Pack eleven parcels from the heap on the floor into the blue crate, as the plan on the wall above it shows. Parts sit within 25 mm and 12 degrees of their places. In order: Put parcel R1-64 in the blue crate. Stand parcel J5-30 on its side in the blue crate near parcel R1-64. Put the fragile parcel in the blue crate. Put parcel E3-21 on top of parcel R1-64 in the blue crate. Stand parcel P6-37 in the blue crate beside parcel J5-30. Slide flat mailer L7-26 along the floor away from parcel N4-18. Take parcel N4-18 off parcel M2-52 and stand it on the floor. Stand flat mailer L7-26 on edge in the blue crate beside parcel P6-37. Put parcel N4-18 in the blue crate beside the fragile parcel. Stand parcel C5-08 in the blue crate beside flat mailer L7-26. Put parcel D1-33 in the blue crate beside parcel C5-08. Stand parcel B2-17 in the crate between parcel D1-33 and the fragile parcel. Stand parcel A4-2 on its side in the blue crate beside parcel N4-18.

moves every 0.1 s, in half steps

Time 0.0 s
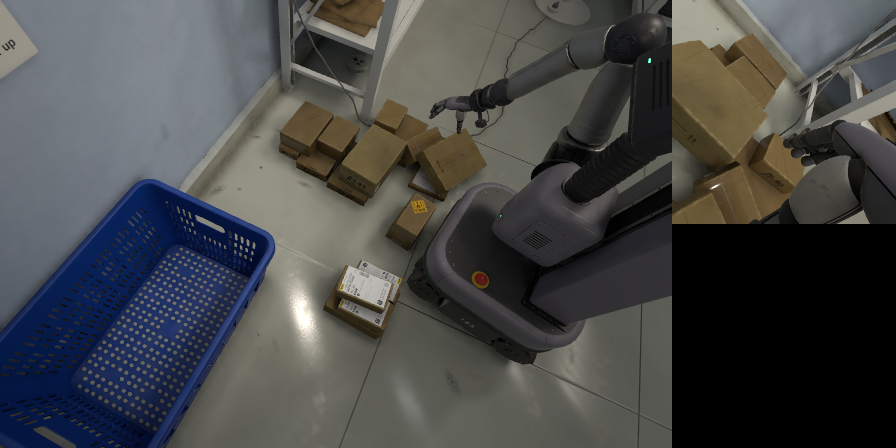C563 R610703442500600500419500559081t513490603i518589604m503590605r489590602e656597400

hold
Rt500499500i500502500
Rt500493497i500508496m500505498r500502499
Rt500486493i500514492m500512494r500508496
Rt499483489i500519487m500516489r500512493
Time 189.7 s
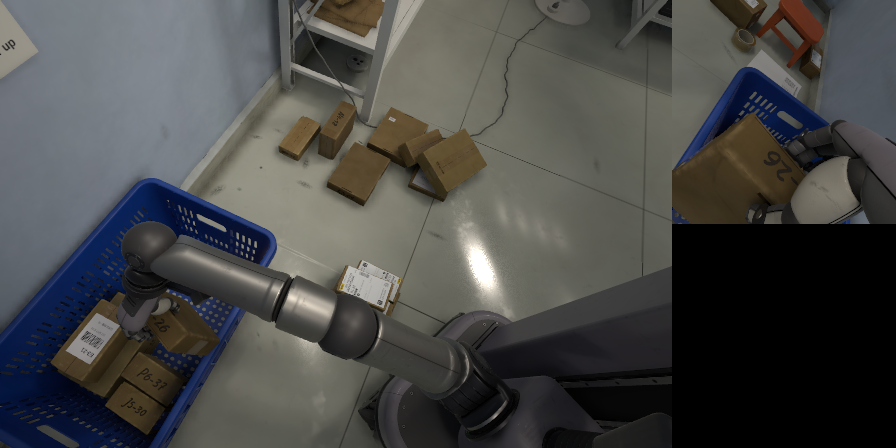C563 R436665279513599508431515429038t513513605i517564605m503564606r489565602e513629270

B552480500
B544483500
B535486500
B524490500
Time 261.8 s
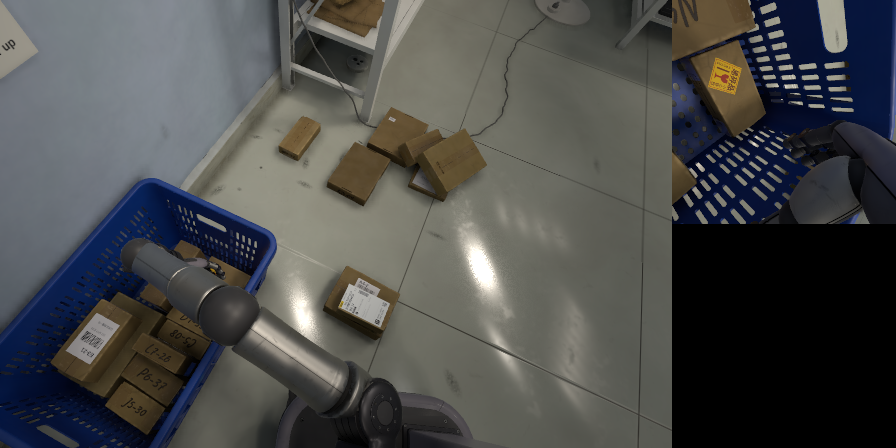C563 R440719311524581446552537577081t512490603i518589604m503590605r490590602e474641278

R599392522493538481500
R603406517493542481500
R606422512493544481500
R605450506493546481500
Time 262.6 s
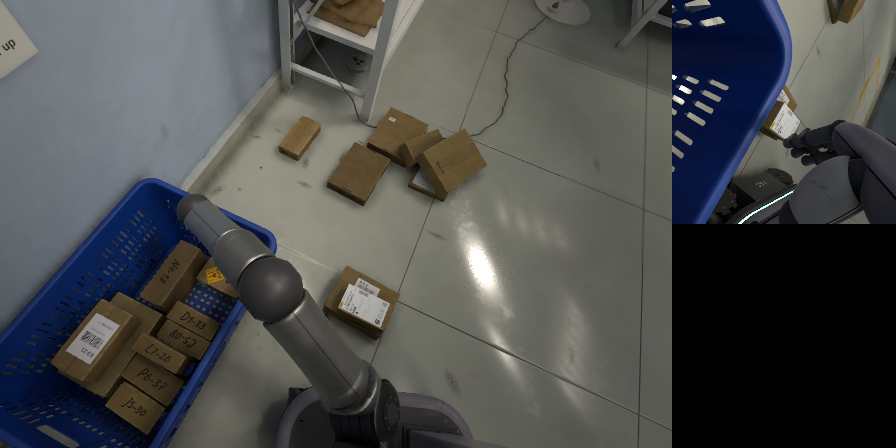C563 R472701314508572431588527539081t512490603i518589604m503590605r490591602e490625284

R586530489494548483500e531498525
R581534486496548484500
R579536486496548484500
R575536485497548486500
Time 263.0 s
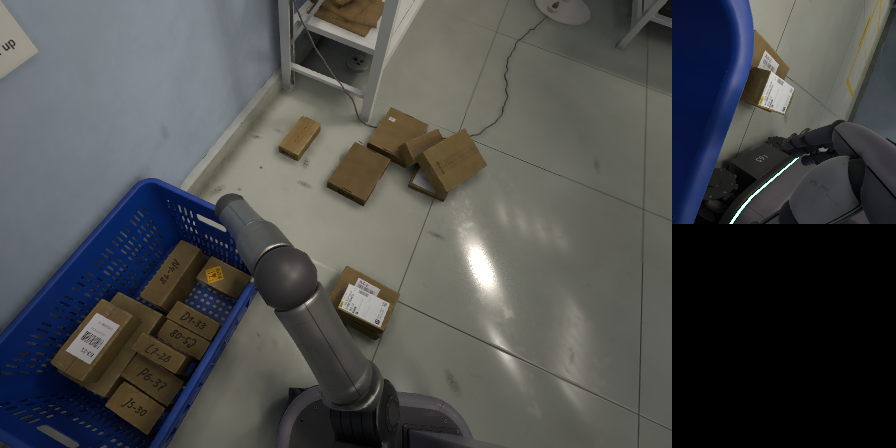C563 R485706312495570429597520513081t512490603i518589604m503590605r490591602e495625288

R572536484498548486500
R570534482500548485500
R567534481502548485500
R563532482502548485500e525504518
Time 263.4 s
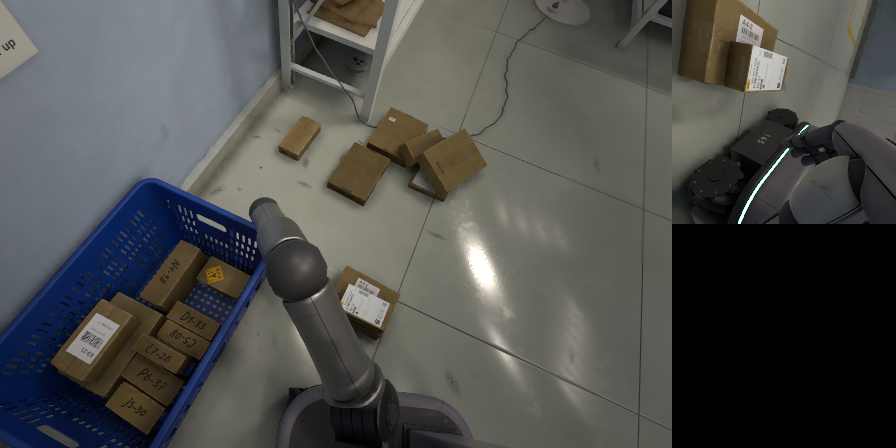C563 R496712310481570431598512486081t512490603i518589604m503590605r490591602e499625291

R562530482504548484500
R557528481504548484500
R555526482506548484500
R555524482508548483500
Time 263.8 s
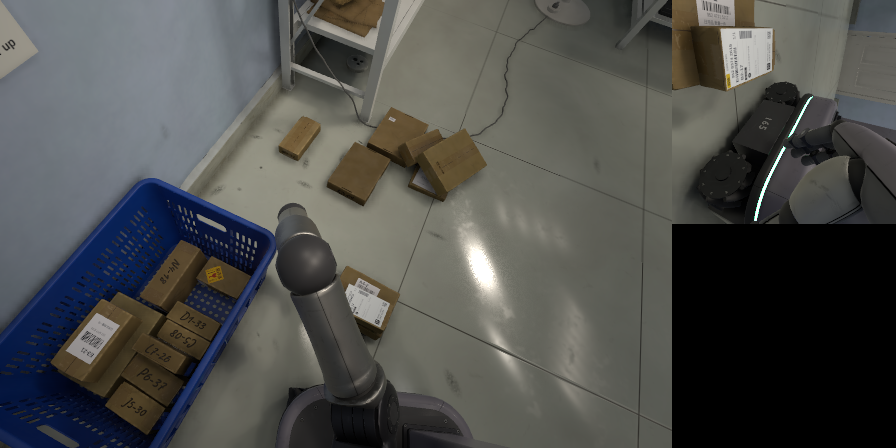C563 R505717307470574440591505460081t512490603i518589604m503590605r490590602e502626293

R554522484510546483500
R552520485510546483500
R547518484510546483500
R546516484510546483500e516498506
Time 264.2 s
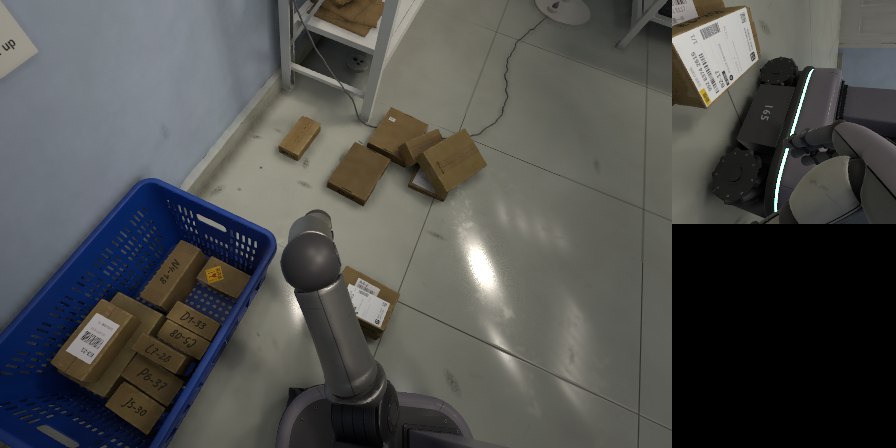C563 R514721305463580453578500437081t512490603i518589604m503590605r490590602e504626294

R544516487512546482500
R542514487512546482500
R542514487514546482500
R540512488514546482500
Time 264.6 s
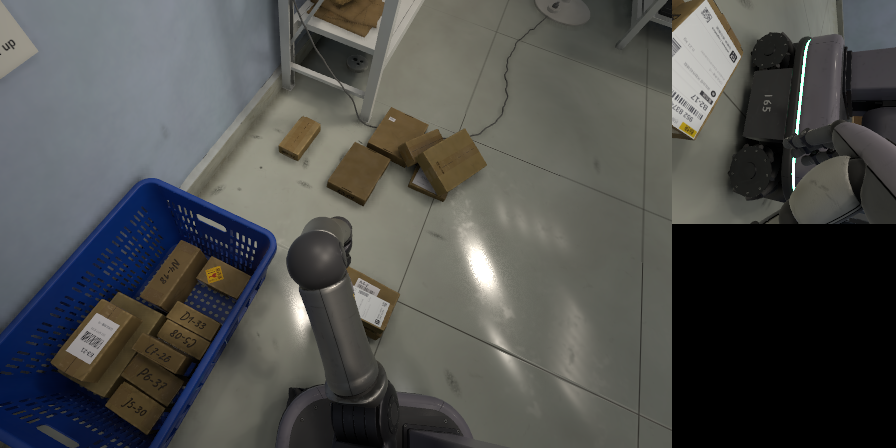C563 R521724304460587469559498419081t512490603i518589604m503590605r490590602e506625295

R538510488514544480500
R537508491514544480500
R537508491514544480500
R537506491515544480500
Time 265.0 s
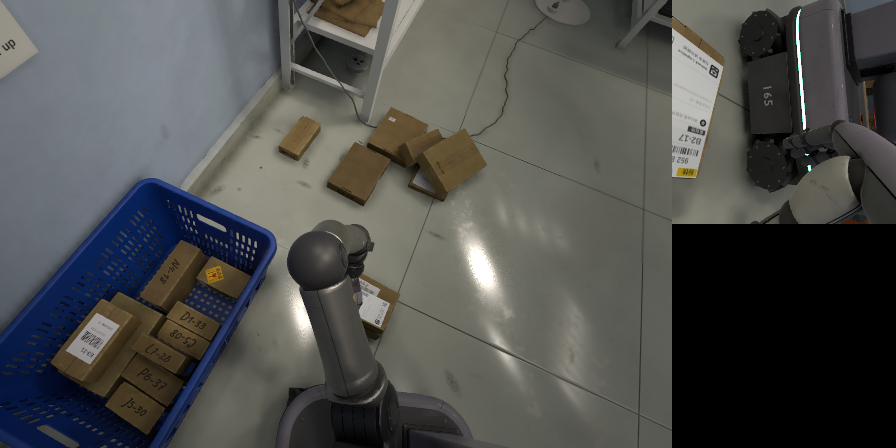C563 R527726303464592486536500407081t512490603i518589604m503590605r490590602e506625294

R535506493515544480500
R533504494515544480500
R533504494515544480500e505494497
R532502494514544480500
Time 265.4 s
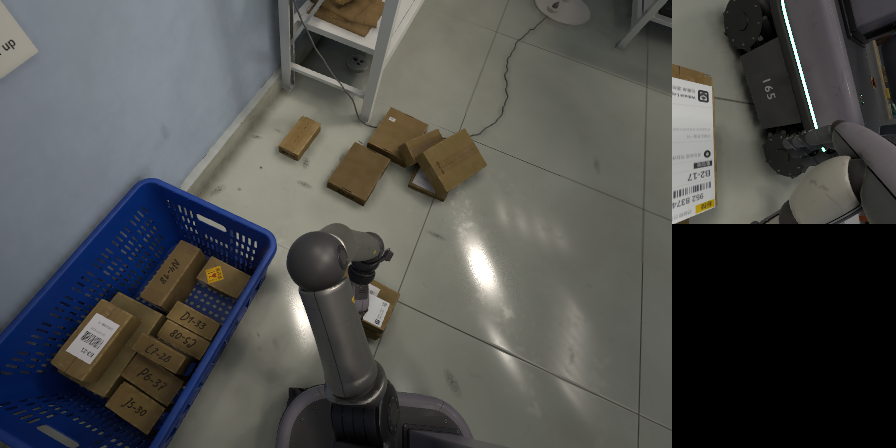C563 R533727302474596502512506401081t512490603i518589604m503590605r490590602e506624294

R532502494514544480500
R532500496515544478500
R532500496515544478500
R532498496515542478500
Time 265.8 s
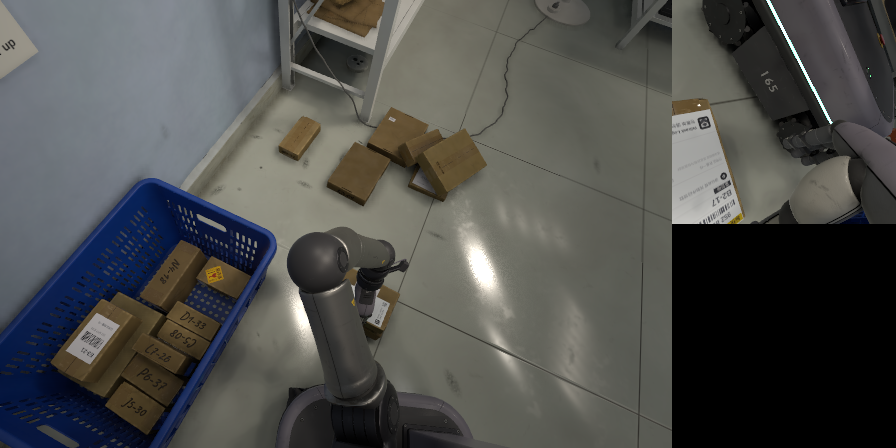C563 R539728302487598516489514402081t512490603i518589604m503590605r490590602e506624293

R532498496515542480500
R532498496515542480500
R530496496514542480500
R526496496512536482500
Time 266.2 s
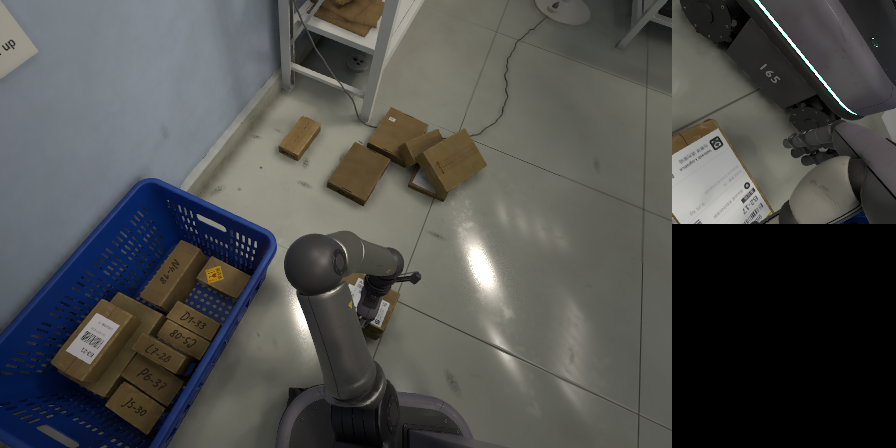C563 R545728302504597525468525409081t512490603i518589604m503590605r490590602e505623292

R520496497509528485500
R512498499506516490500
R506498499503508495500
hold
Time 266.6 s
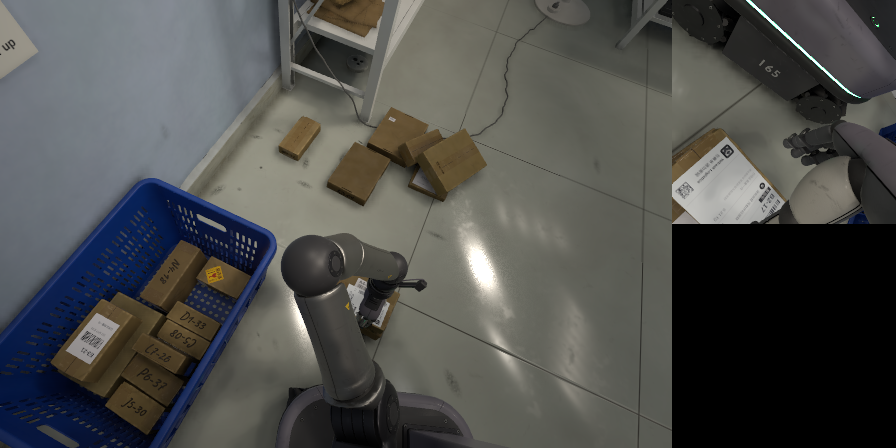C563 R548727302513595528459531414081t512490603i518589604m503590605r490590602e504623292

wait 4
R498500500
hold
hold
hold
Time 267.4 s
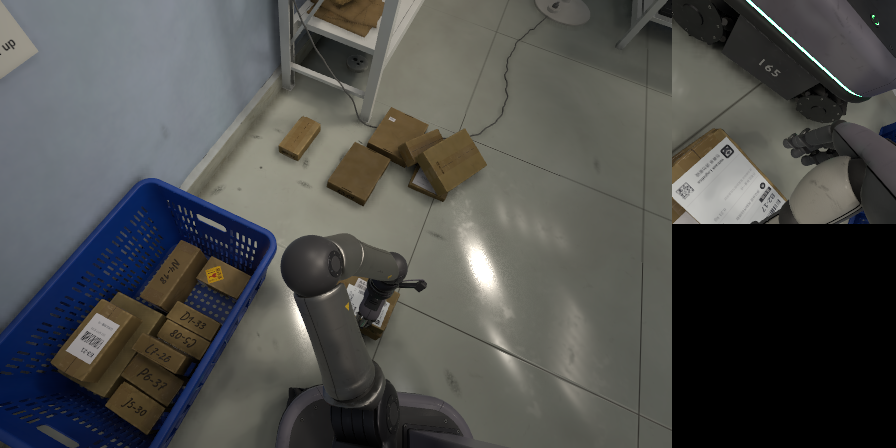C563 R547727302513595528459531414081t512490603i518589604m503590605r490590602e504623292

R500522502
R503546503
R505572503
R507584504e550544551
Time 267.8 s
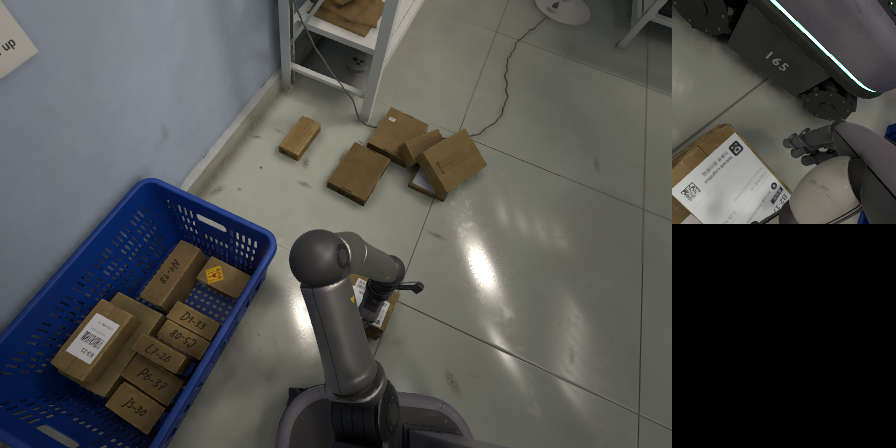C563 R548735302513595528459531414081t512490603i518589604m503590605r490590602e506626296

R508580508
R510566516
R512542522
R513522528
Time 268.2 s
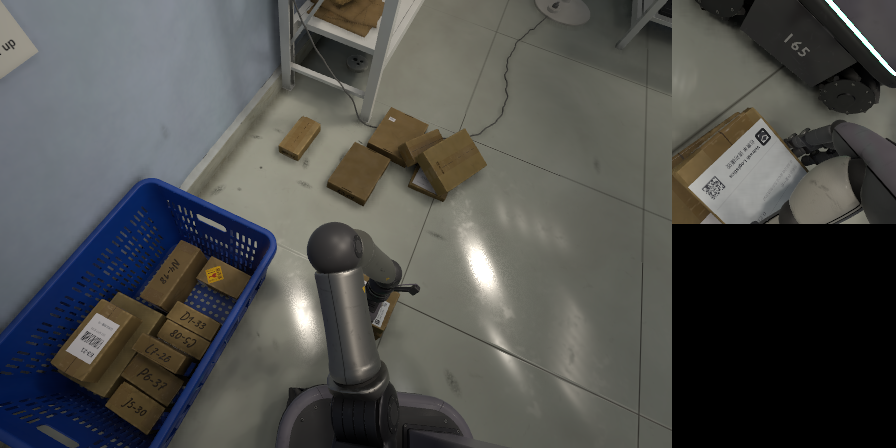C563 R550745305513595528459531414081t512490603i518589604m503590605r490590602e513633303

R514508531
R518502537
R521500542
R525498549
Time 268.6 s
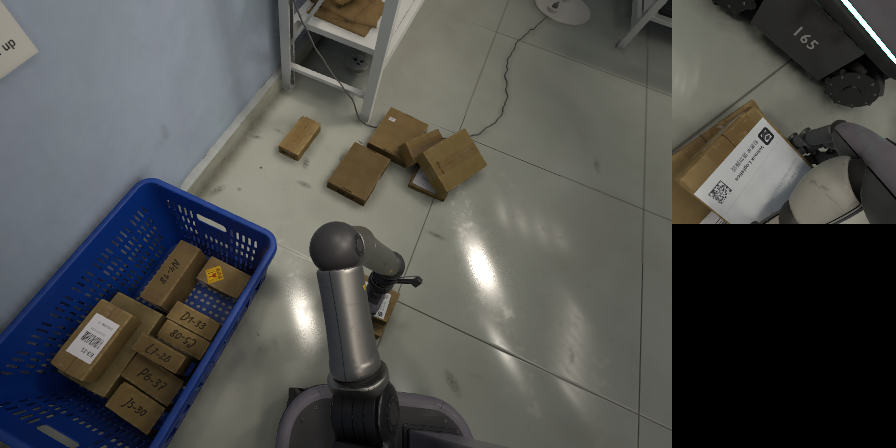C563 R553746311513595528459531414081t512490603i518590604m503590605r490591602e514636304

R530498561
R531498566i499499500m500499500
R531500564
R529498557r500499500
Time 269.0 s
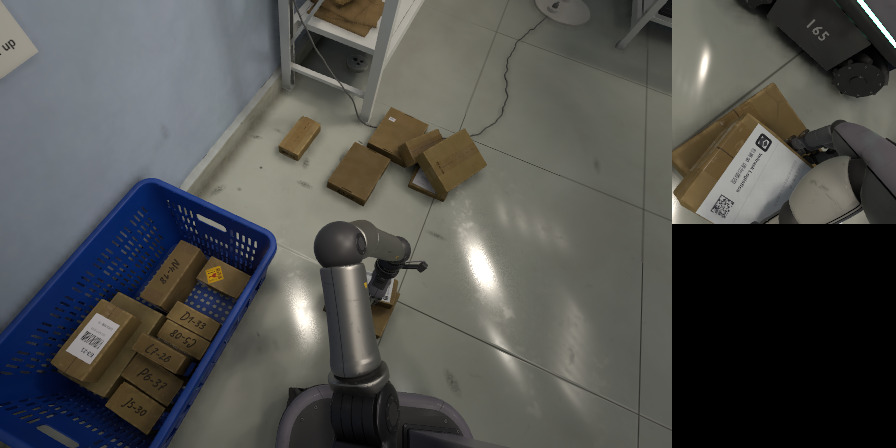C563 R558746321513595528459531414081t512489603i517587605m503590605r490591602e516641307

R519498541
R510498522
Ri500504499
hold
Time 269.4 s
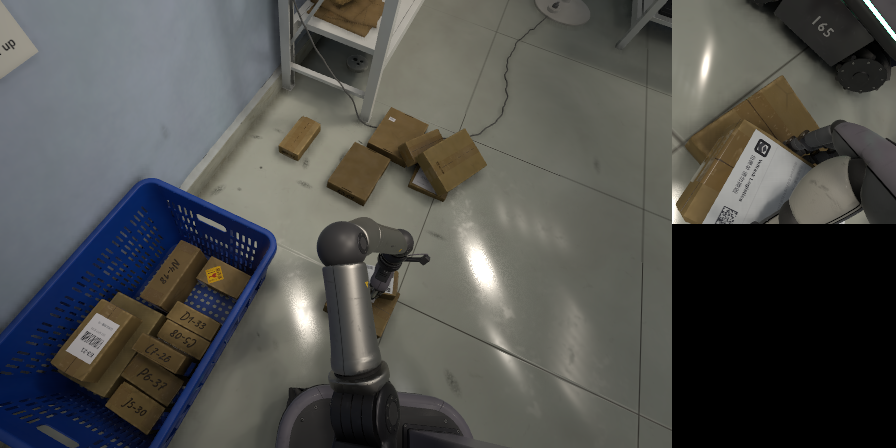C563 R559746325513595528459531414081t512489603i517587605m503590605r489591602e518643308

Ri501504499
Ri501502499
R498490492t500504501i500495501m500495500r500499500
R494476483500498500500i500496501r500499500
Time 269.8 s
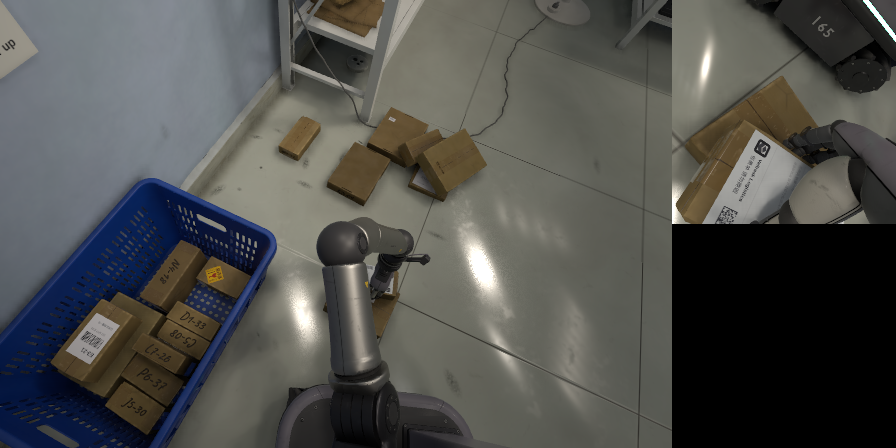C563 R559745324513595528459531414081t513491604i518586605m503587605r490590602e517643308

R490456478m500495500r500500501
R493438479t500503501i500498501m499500500r500499500
R493434489500494502500t500509502i500494501m500499500r500499500
R492440500501488504500t500503500i500497500m500497500r500496500e486464479
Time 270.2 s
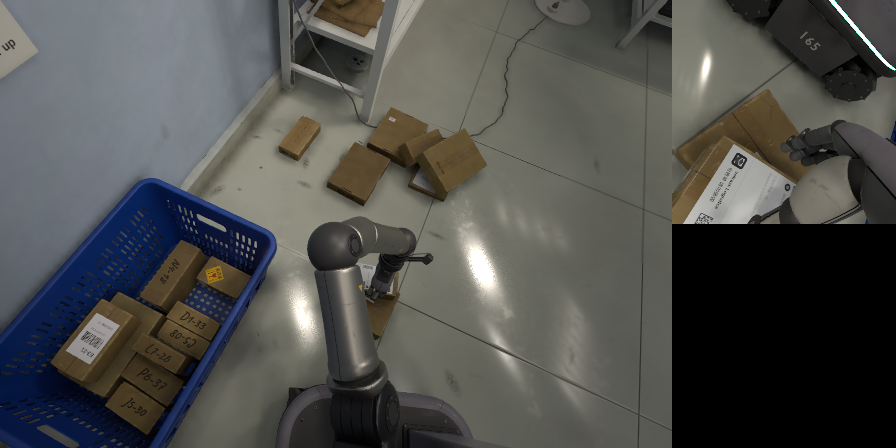C563 R558736322512595529461531413073t513497605i518581606m503585605r490589602e513637305

R487454514502478510500t500508501i500497501m500497500r500493500
R479464524503468514500t500516501i500493501m500494500
R473474532506460515500t500501500i500499500m500499500
R468482537506456517500t500505500i500496500m500498500
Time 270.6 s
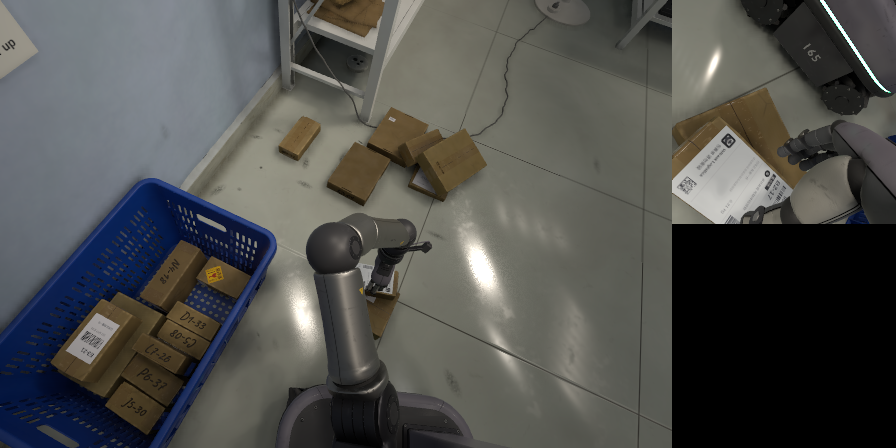C563 R555731325502595531472530409058t513507606i517577607m503580605r490583602e513633302

R467488539506454517500t500489498i500505498m500502500
R467494539504454517500i500504499
R465498540505452519500t500492499
R464500538505452519500
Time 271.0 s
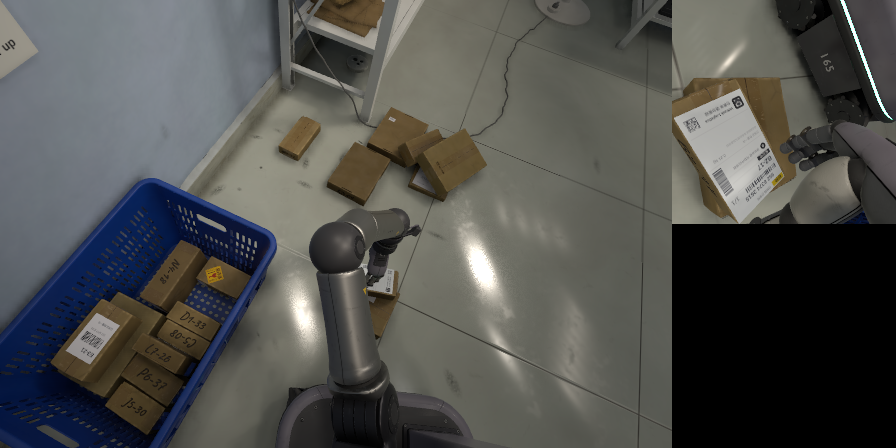C563 R548730332482593531496531405072t513497605i518582605m503582605r490583602e514632302

R464500538507452519500
R462502537506454517500
R464504536506454517500
R464506536504454517500
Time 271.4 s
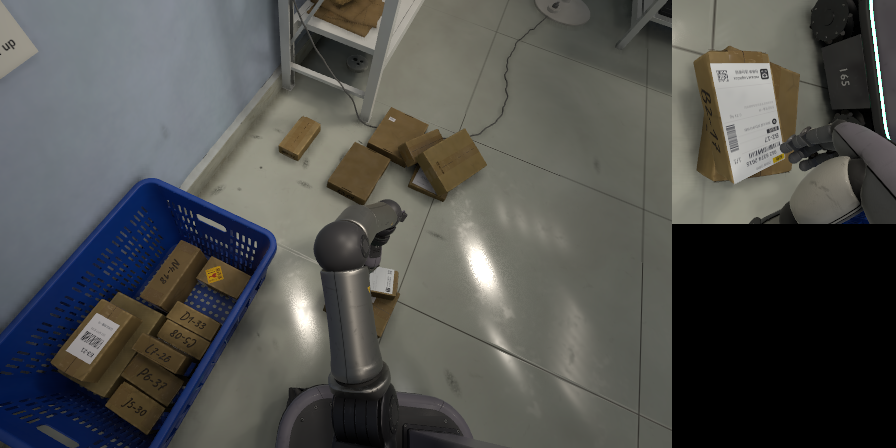C563 R541730338465590527518535408073t513497605i518582605m503582605r490583602e516633303

R463506534505452519500
R465506534507452519500e503522512
R465506532507454519500
R468508529507454519500
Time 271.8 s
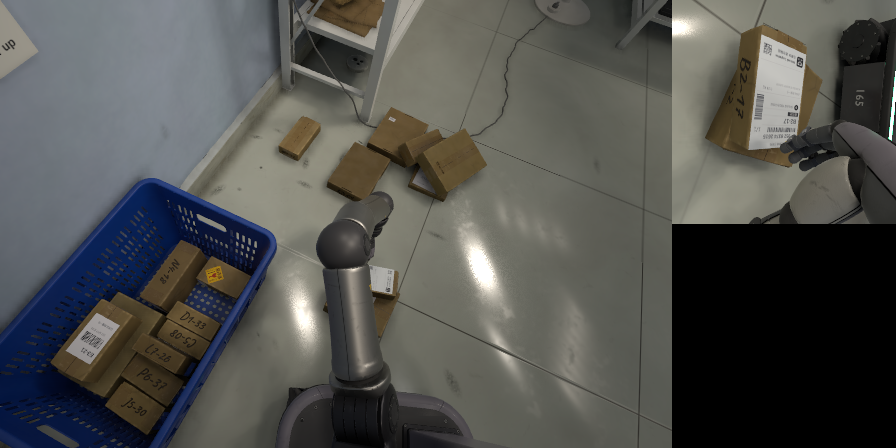C563 R535732343450584518538540417073t513497605i518582605m503582605r490583602e517636305

R468510527505454519500
R469510524505454519500
R469512524505454519500
R473514523505454519500
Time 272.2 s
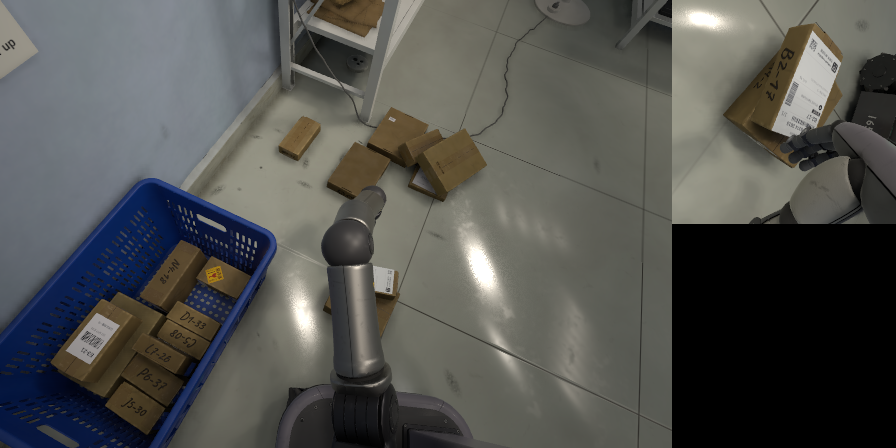C563 R530733347438578505554547430073t513497605i518582605m503582605r490583602e520639307

R476516520505454519500e508532515
R480516518505456519500e505534513
R483516513504460517500
R488516509504466516500
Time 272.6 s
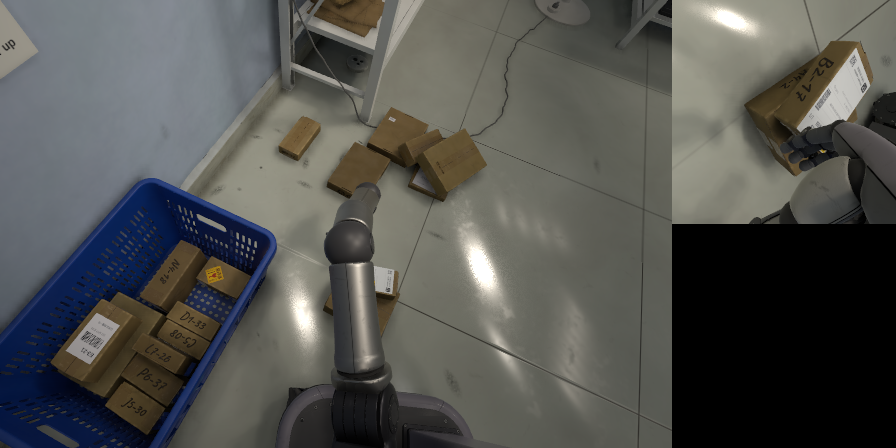C563 R526736349430571490564554445073t513497605i518582605m503582605r490583602e521645309

R491510506503476512500
R497506503
hold
hold
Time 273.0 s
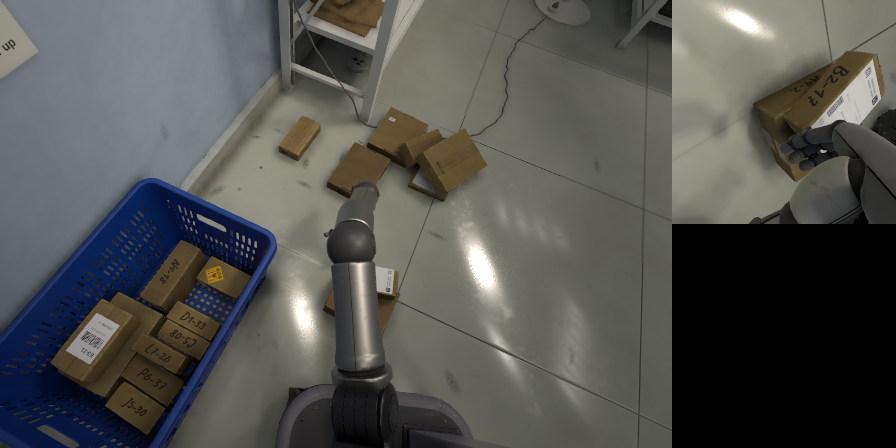C563 R525737350429568485566557451073t513497605i518582605m503582605r490583602e522647310

hold
B500499500
B504491500
B511478501
B516467502
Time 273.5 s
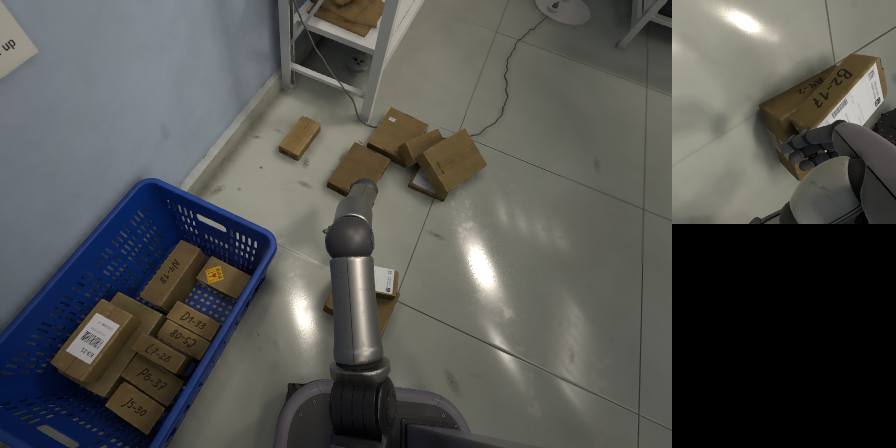C563 R524737354429568485566558451073t513497605i518582605m503582605r490583602e521647314

B517465502
B513472501
B507486500
hold
